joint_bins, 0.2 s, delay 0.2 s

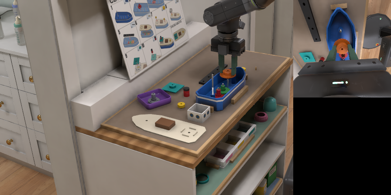R joints 22 27 91 0 63 76, 450 -226 100, 0 0 -100, -99 14 0, 35. Torso joints 366. Base. Camera -49 1303 857, 43 -77 -47, -89 -44 -8

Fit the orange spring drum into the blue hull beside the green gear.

128 129 129 128 126 128 1 128 128 128 128
